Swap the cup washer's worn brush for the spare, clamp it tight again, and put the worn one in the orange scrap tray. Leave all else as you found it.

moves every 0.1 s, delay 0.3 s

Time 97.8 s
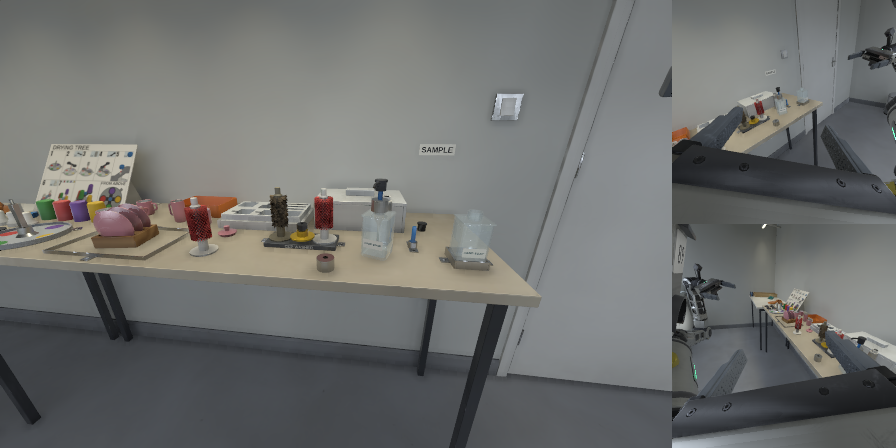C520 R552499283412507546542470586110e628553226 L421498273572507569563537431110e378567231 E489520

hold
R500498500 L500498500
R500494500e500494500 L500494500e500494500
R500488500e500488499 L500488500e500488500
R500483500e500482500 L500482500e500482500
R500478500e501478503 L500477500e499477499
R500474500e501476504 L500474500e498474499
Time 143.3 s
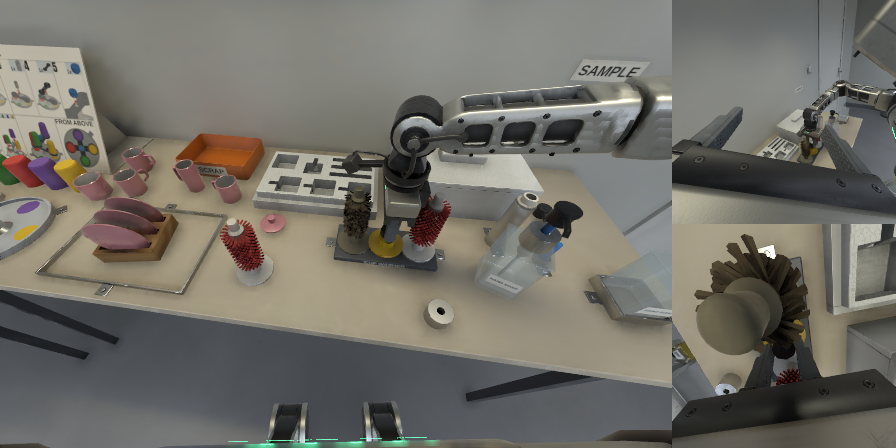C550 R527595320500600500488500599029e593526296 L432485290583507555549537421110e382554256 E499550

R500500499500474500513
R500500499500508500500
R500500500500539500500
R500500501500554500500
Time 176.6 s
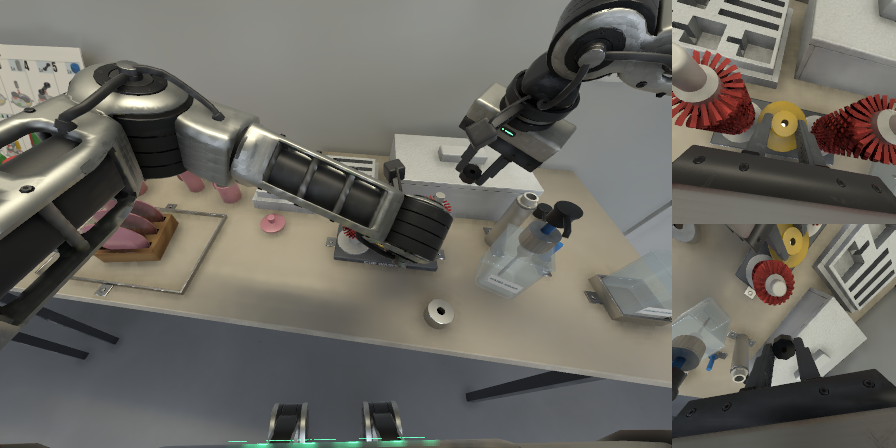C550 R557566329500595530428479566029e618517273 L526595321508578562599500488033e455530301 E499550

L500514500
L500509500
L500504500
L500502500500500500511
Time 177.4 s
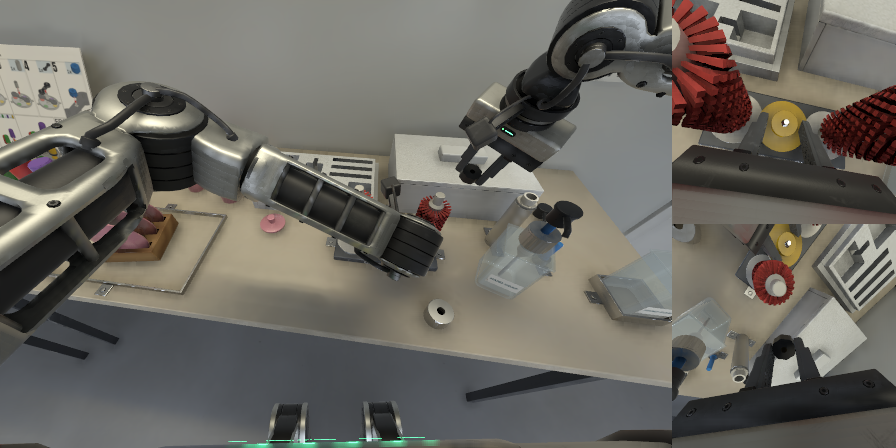C550 R557566329500595530428479566029e618517273 L526602321508578563599500488044e456533301 E499550

hold
L499495496
L498490492
L498483487
L498478483
L498478484
L498479488498500501500
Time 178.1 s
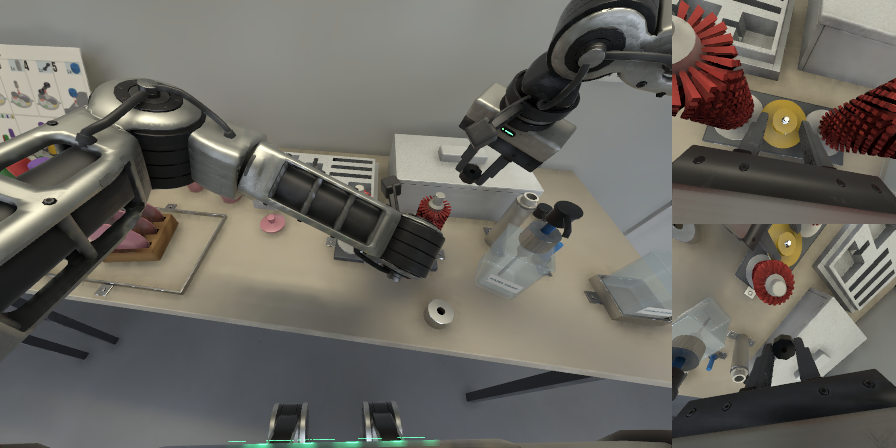C550 R557566329500595530428479566029e618517273 L526599319508578562599500488044e456531301 E499550

L496474491496500501500
L493468490495500500500
L485462491494500500500e480478500
L476461494492500501500e470476499
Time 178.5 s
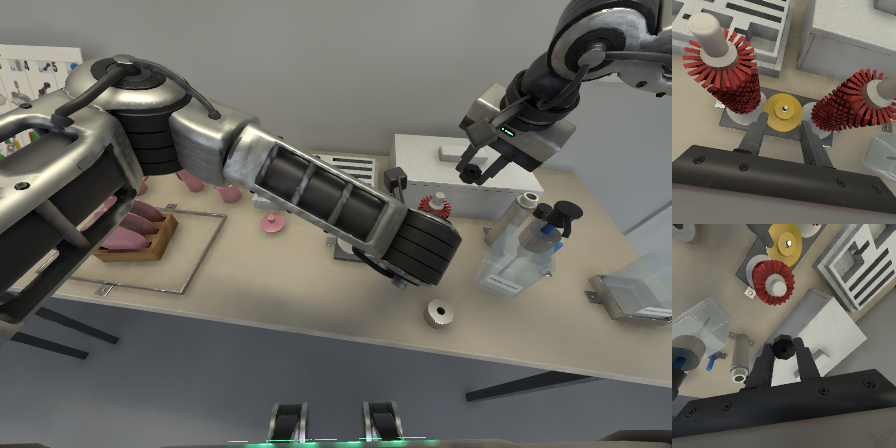C550 R557566329500595530428479566029e617517273 L525588312507579560599500488044e454526301 E499550

L467465500491500501500
R499499500 L460473507492500501500
R495498499 L454483513492500501500
R489496497499500500500 L452490516493500501500
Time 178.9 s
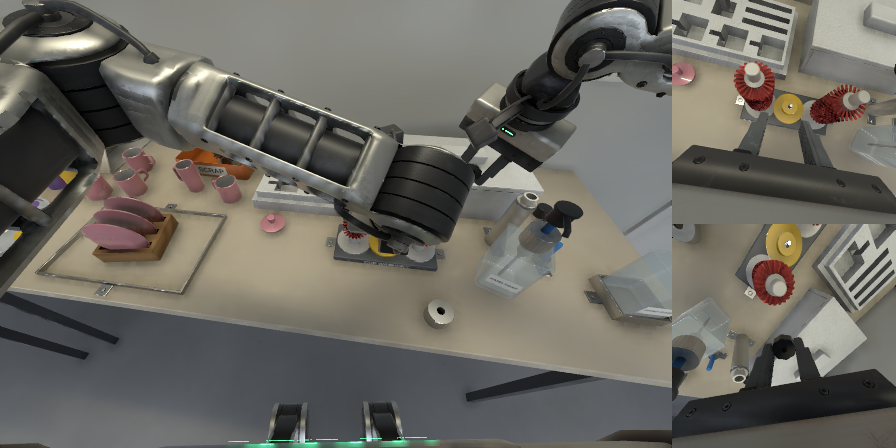C550 R557566329500595530428479566029e617517273 L517573310507585553599499488044e442517300 E499550

R479492495497500500500 L452495518493500500500
R470489493495501500500e481486520 L452498520493500500500
R461491492493501501500e474485525 L452499521494500501500
R457497490491501501500e469488528 L452499520494500501500
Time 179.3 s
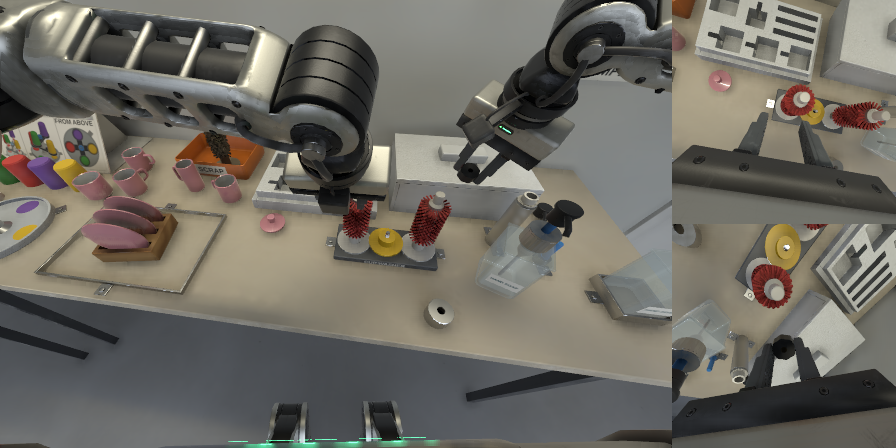C550 R554564328500596530428480566029e615516276 L498566315507590543599498488044e419517295 E499550

R458509489490501501500 L456499518495500501500
R461522490489501500500 L462499516495500500500
R471536492490501500500 L473499511
R482543494491501501500 L483499507498500500500
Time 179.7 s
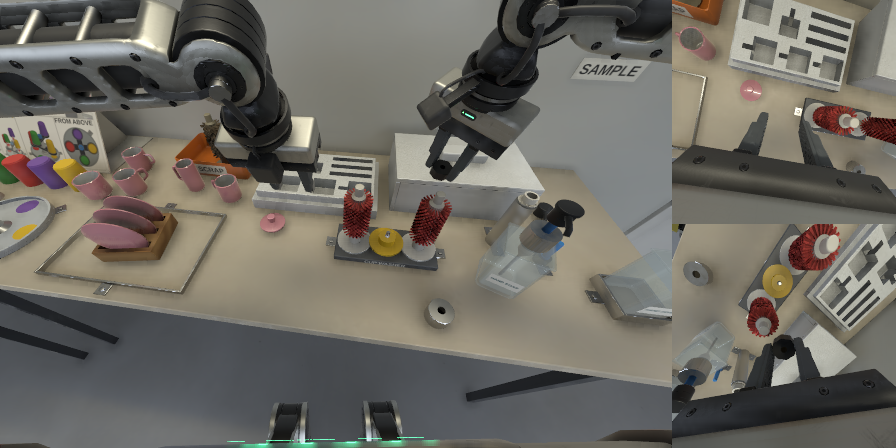C550 R538562324500598519429487569029e602511287 L477566323507594535599497488044e402519286 E499550

R492544496492501501500 L493499503
R497541498494500501500 L498500501
R499534499
R500527499499500500500e499510502
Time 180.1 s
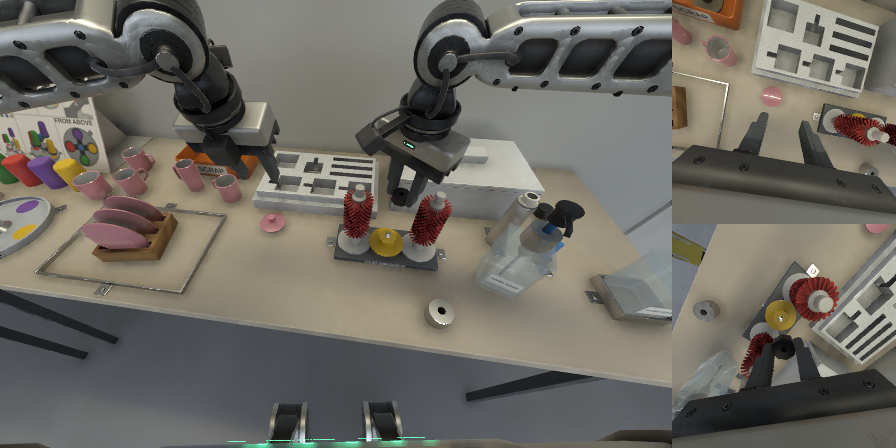C550 R527579321500600503430498572029e594518294 L467565327507595530599497488044e397521282 E499550

R500519500e497504502
R500513501e499504501
R500510501
R500508500
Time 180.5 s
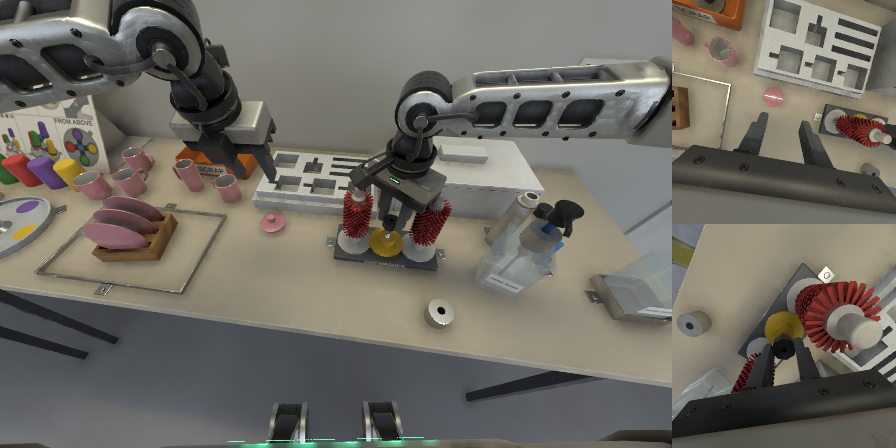C550 R527591320500600500430500571029e593523296 L467566327507595530599497488044e397521282 E499550

R500505499
hold
hold
R500500500500523500500
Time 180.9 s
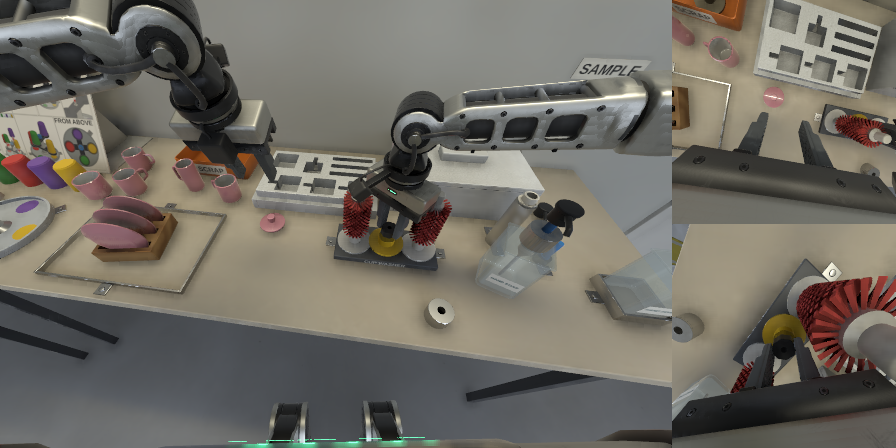C550 R526595320500600500430500571029e593525296 L467565327507595530599497488044e397520282 E499550

R500500500500546500500
R500500500500556500500
R500500500500557500500
R500500500500557500500e500497500
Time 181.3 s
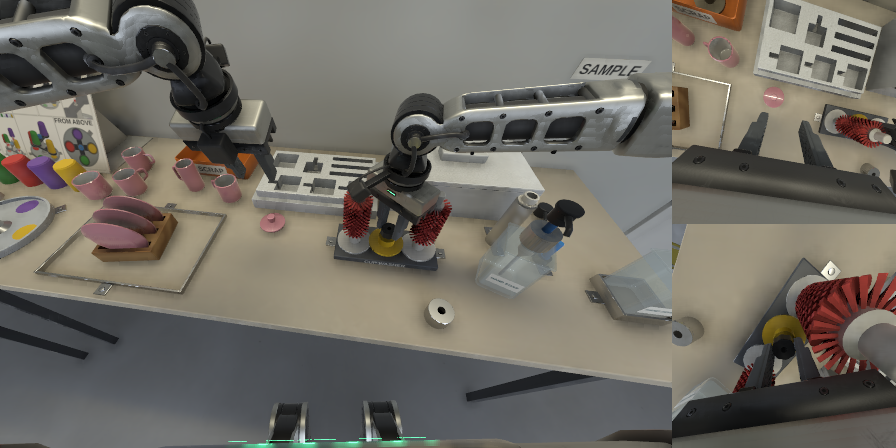C550 R527595320500600500447500585029e593525296 L467565327507595530599497488044e397520282 E499550

R500500500500557500500
R500500500500556500500
R500500500500554500500
R500500500500543500500
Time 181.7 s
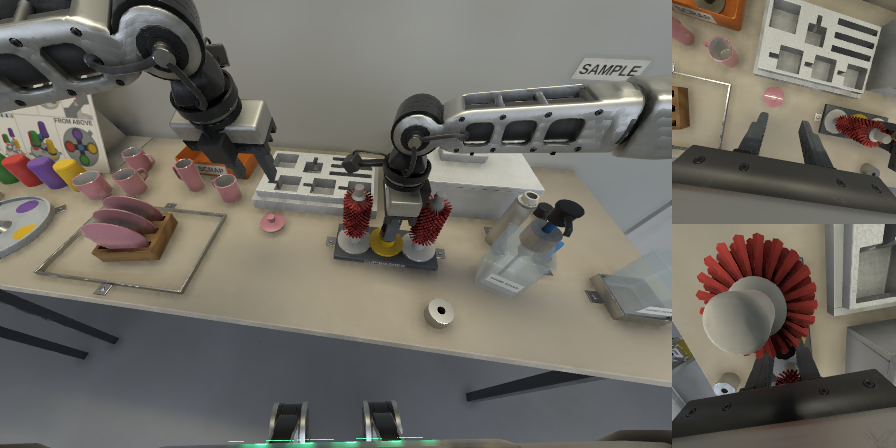C550 R527595320500600500527500596029e593525296 L467566327507595530599497488044e397521282 E499550

R500500500500525500513
R500500500500491500500e499496500
R500500500500460500500
R500500500500445500500
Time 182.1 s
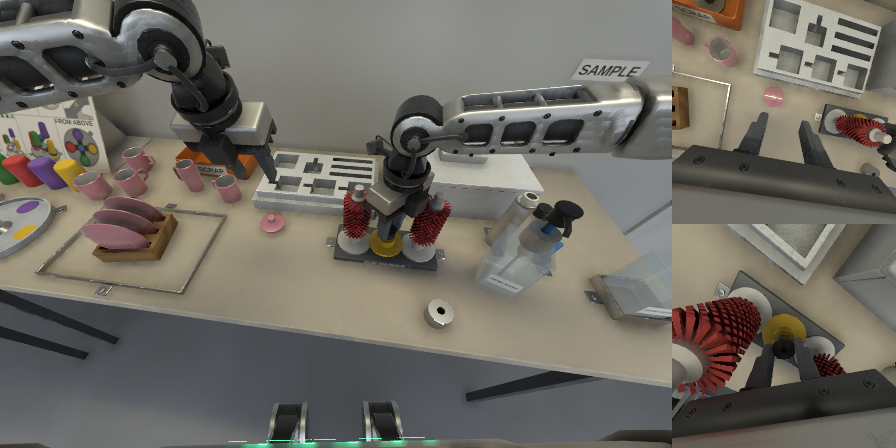C550 R527595320500600500582500557031e593526296 L467566327507595530599497488044e397521282 E499550

R500500500500443500500
R500500500500443500500
R500500500500443500500
R500500500500443500500e500498500
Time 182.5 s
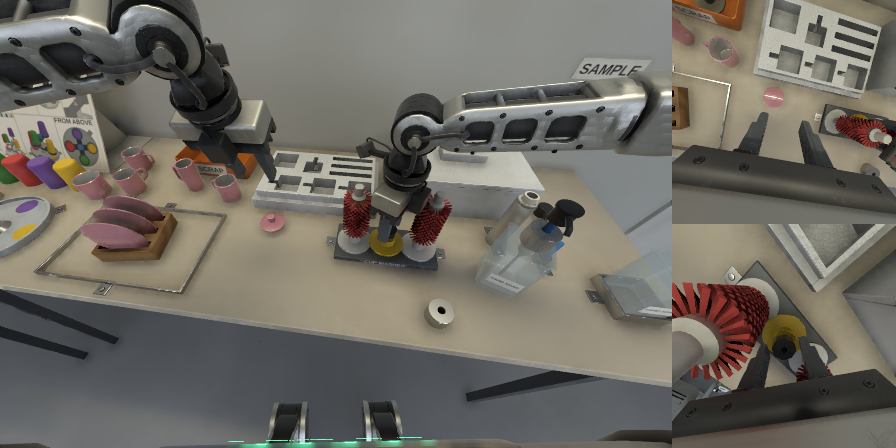C550 R527595320500600500539500592042e593525296 L467565327507595530599497488044e397520282 E499550

R500500500500445500500
R500500501500456500500
R500501500500474500481
R500500500500508500500
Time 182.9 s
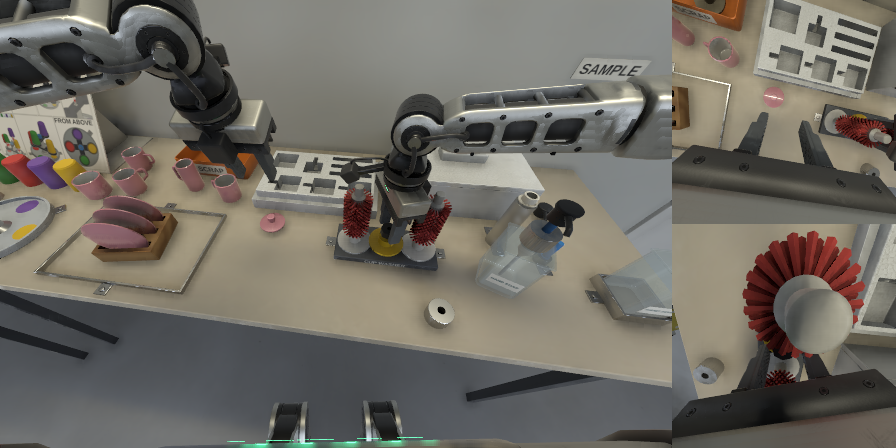C550 R527595320500600500459500591042e593525296 L467566327507595530599497488044e397520282 E499550

R500500500500539500500
R500500500500554500500
R500500500500557500500e500498500
R500500500500557500490
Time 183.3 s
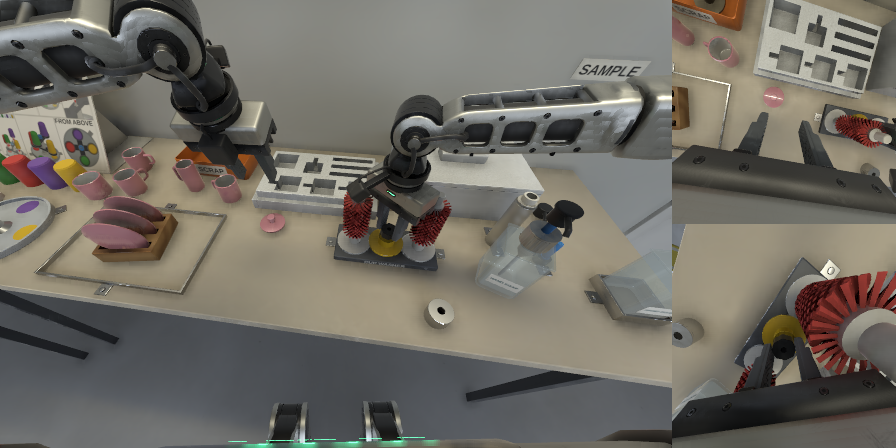C550 R527595320500600500454500589029e593526296 L467566327507595530599497488044e397521282 E499550

R500500500500557500500
R500500500500558500500e500499500
R500500500500556500500
R500500500500544500500
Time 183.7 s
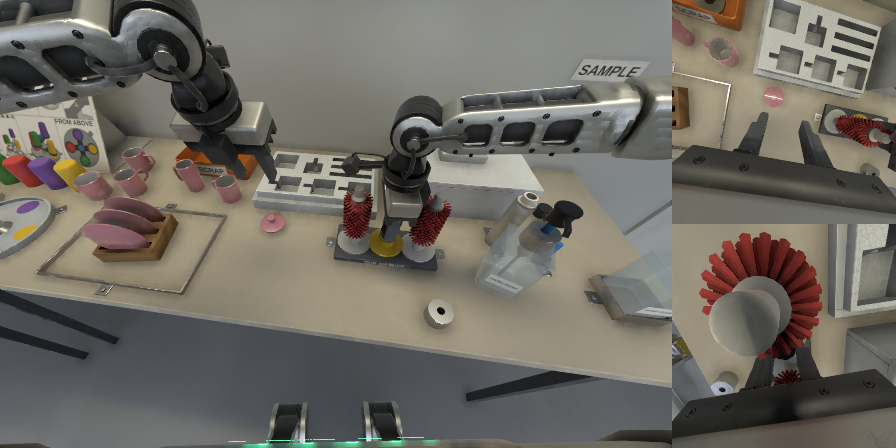C550 R527596320500600500524500597029e593526296 L467566327507595530599497488044e397521282 E499550

R500500500500526500513
R500500500500492500500
R500500500500461500500
R500500500500446500500e499497500
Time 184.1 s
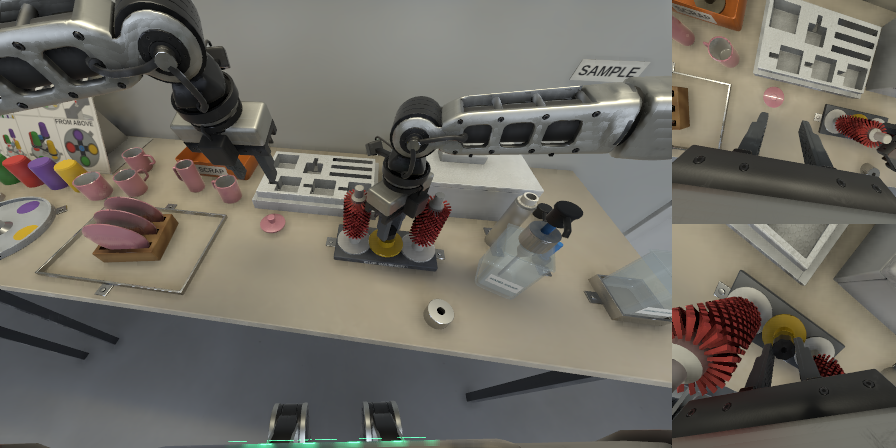C550 R526596320500600500581500558029e593526296 L467566327507595530599497488044e397521282 E499550

R500500500500443500500 Le501498500
R500499500500442500500
R500500500500442500500
R500501500500443500500 L500501500
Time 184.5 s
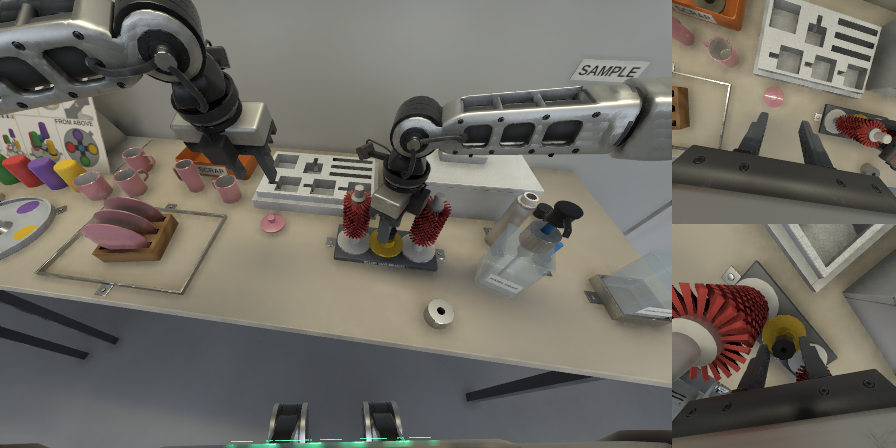C550 R526595320500600500540500592042e592524296 L467565327507595530599497488044e397520282 E499550

R500500500500445500500
R500500500500456500500
R500500500500474500481
R500500500500508500500
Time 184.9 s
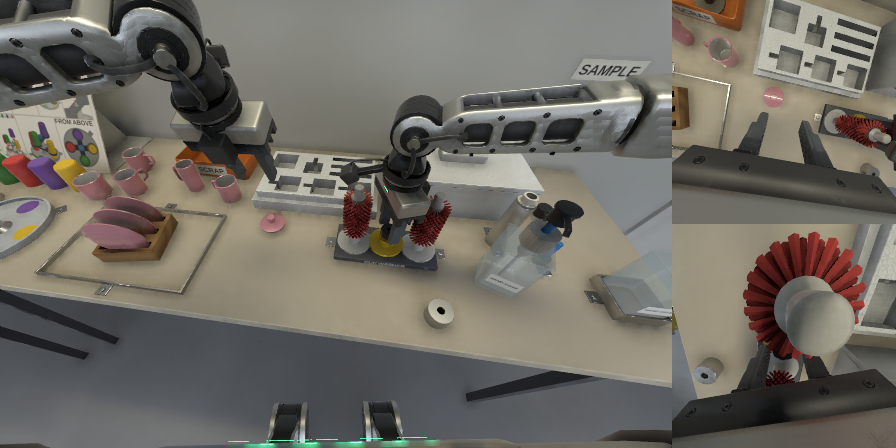C550 R526595320500600500458500591042e593525296 L467566327507595530599497488044e397520282 E499550

R500500500500539500500
R500500500500555500500e500498500
R500500500500558500500
R500500500500557500490
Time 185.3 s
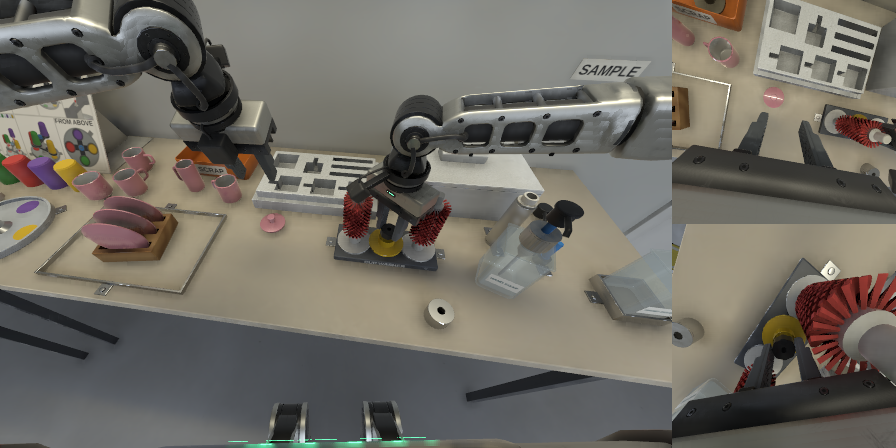C550 R526595320500600500445500583030e593526296 L467566327507595530599497488044e397520282 E499550

R500500500500557500500e500499500
R500500500500557500500
R500500500500555500500
R500500500500544500500
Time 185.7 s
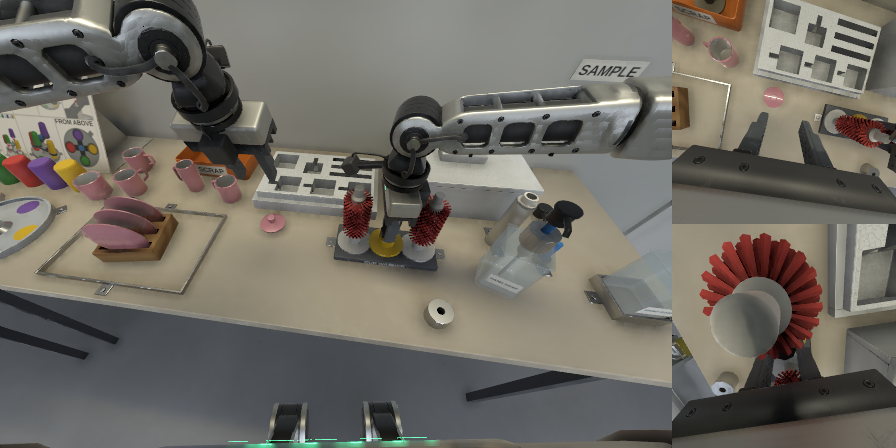C550 R526596320500600500524500597030e593526296 L467566327507595530599497488044e397520282 E499550

R500500500500527500512
R500500500500493500500e500498500
R500500500500461500500
R500500500500445500500
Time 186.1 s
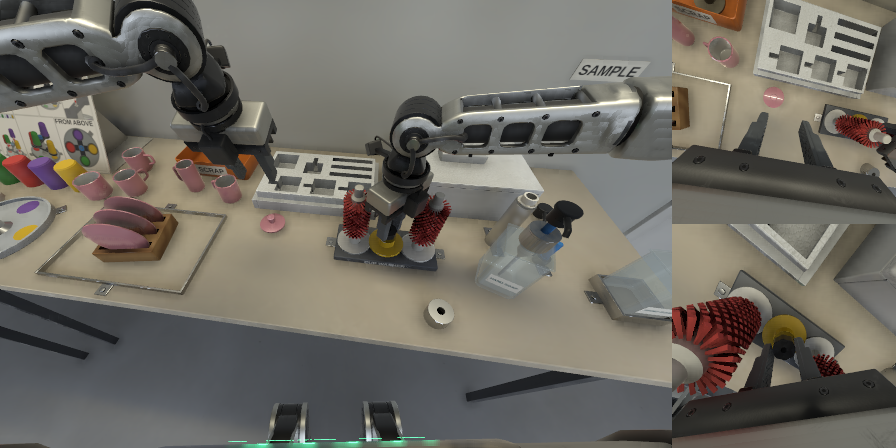C550 R526596320500600500581500558029e593526296 L467566327507595530599497488044e397520282 E499550

R500500500500442500500
R500500500500443500500e499498500
R500500500500443500500
R500499500500443500500
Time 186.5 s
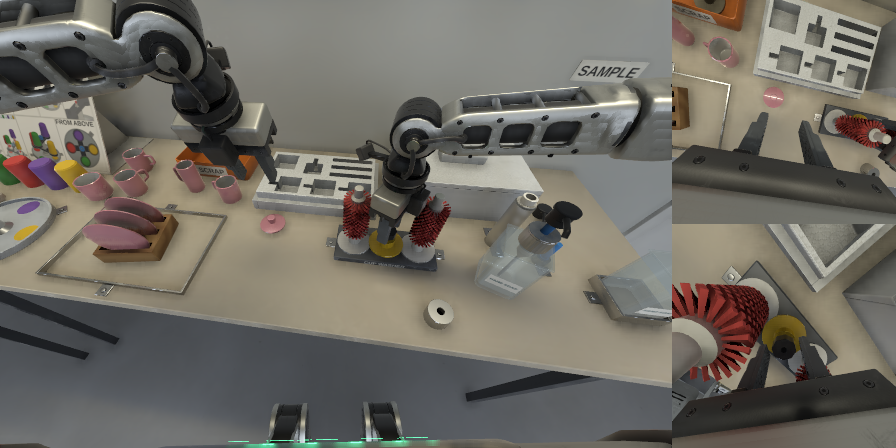C550 R526596320500600500539500592042e593526296 L467566327507595530599497488044e397520282 E499550

R501499500500445500500
R500501500500456500500
R500501500500474500481
R500500500500508500500e500497500
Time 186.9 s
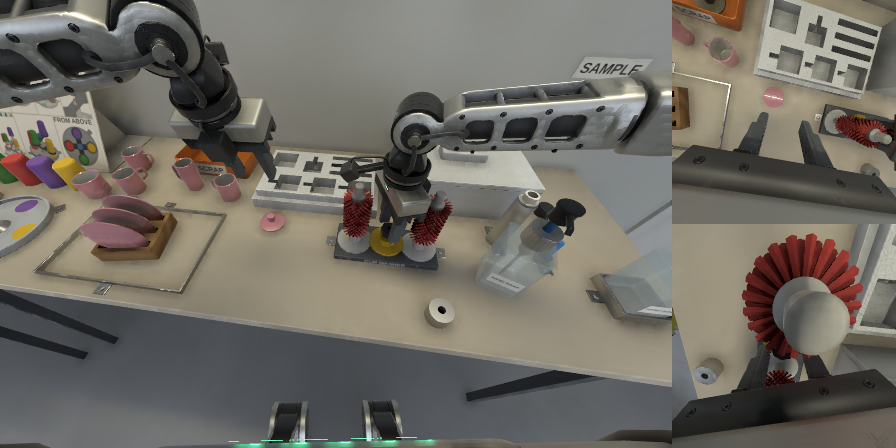C550 R526594320500600500459500591042e593525296 L467565327507595530599497488044e397520282 E499550

R500500500500539500500
R500500500500554500500
R500500500500557500500
R500500500500558500490
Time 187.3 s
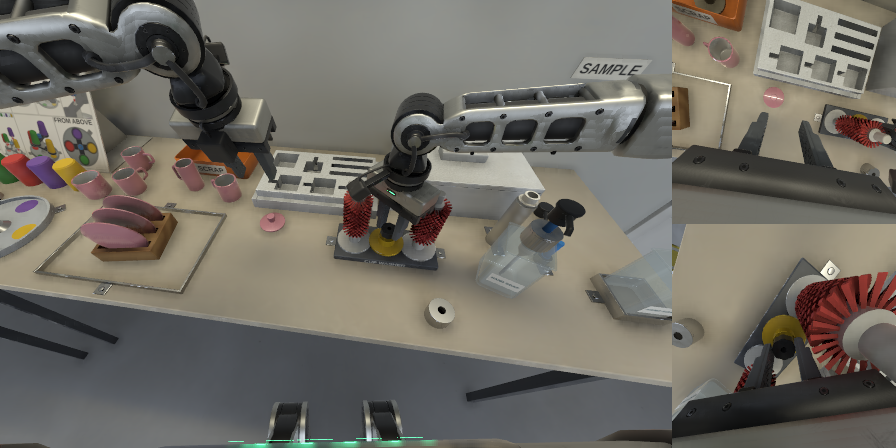C550 R526595320500600500445500584030e593525296 L467565327507595530599497488044e397520282 E499550

R500500500500558500500e500498500
R500500500500557500500
R500500500500555500500
R500500500500544500500
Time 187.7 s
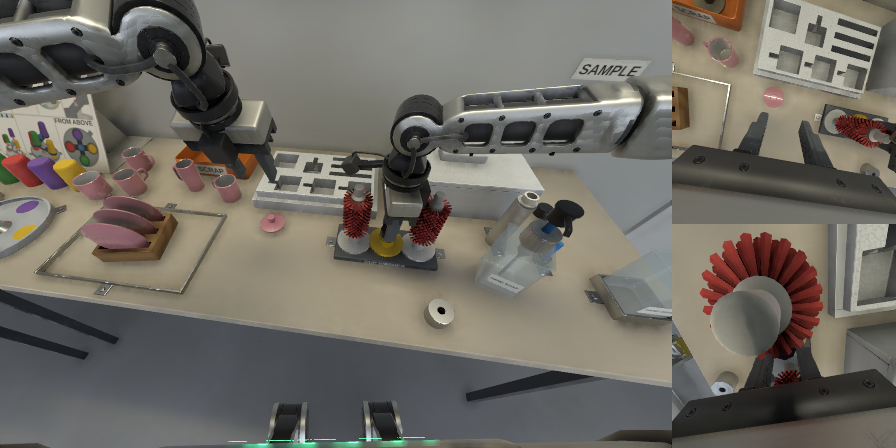C550 R526595320500600500525500597030e593525296 L467566327507595530599497488044e397520282 E499550

R500500500500526500512
R500500500500492500500e500498500
R500500500500461500500
R500500500500446500500
